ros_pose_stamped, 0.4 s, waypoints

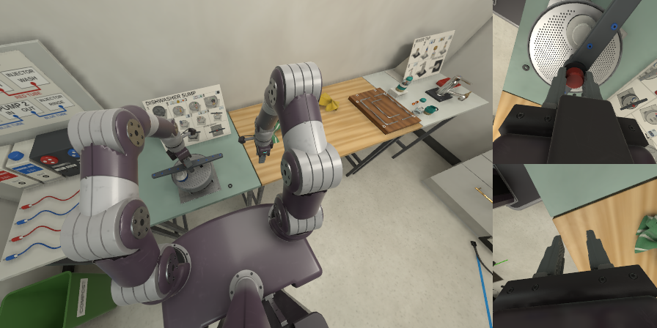R 383 -243 1020, -1 0 -100, 98 -17 -1, 37. L 469 94 1040, 0 0 -100, 93 38 0, 29. Base. Camera 5 -25 1691, 47 -18 -86, -36 -93 0
right_pose: {position: {x: 0.3832, y: -0.2426, z: 1.0202}, orientation: {x: -0.766, y: -0.643, z: 0.002, w: 0.003}}
right_gripper: {position: 0.0374}
left_pose: {position: {x: 0.4687, y: 0.0941, z: 1.0401}, orientation: {x: 0.558, y: 0.830, z: 0.001, w: 0.001}}
left_gripper: {position: 0.0291}
base: {forward: 0.0000, left: 0.0000, turn_left: 0.000}

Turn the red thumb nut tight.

right_pose: {position: {x: 0.3835, y: -0.2423, z: 1.0201}, orientation: {x: -0.766, y: -0.643, z: 0.002, w: 0.003}}
left_pose: {position: {x: 0.4702, y: 0.0945, z: 1.0402}, orientation: {x: 0.861, y: 0.509, z: 0.005, w: 0.003}}
left_gripper: {position: 0.0002}
base: {forward: -0.0001, left: 0.0000, turn_left: 0.000}
